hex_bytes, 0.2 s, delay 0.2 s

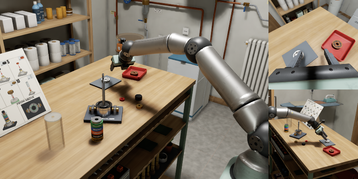R -68 563 1334, -26 71 66, 93 0 37, 70. Camera 651, 1 46 89, 100 -3 0

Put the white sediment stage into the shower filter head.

7B170B7F58268047D75DC
